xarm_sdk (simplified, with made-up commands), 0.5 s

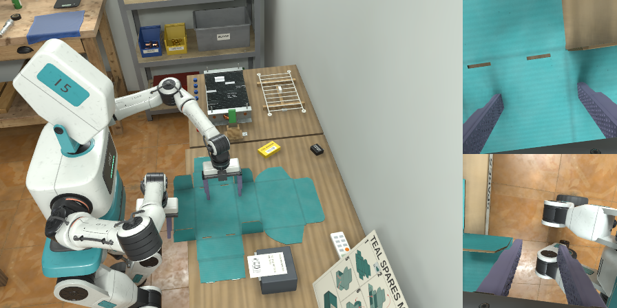R 261 -124 60, -13 0 -99, -99 2 13, 52. L 499 59 15, 0 0 -100, 100 -1 0, 110. Base. Camera 468 -977 1212, 5 72 -69, 99 -12 -5
right.set_servo_cartesian([260.8, -123.5, 59.5, 172.8, 0.0, -91.2])
right.set_gripper_position(346)
left.set_servo_cartesian([499.3, 59.0, 14.8, 180.0, -0.2, 89.3])
left.set_gripper_position(729)
base.move(0.0, 0.0, 0.0)

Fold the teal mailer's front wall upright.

right.set_servo_cartesian([298.3, -124.0, 79.8, 176.1, -0.2, -90.7])
left.set_servo_cartesian([499.1, 58.9, 1.9, 180.0, -0.2, 89.3])
left.set_gripper_position(731)
base.move(-0.1, 0.0, 0.0)
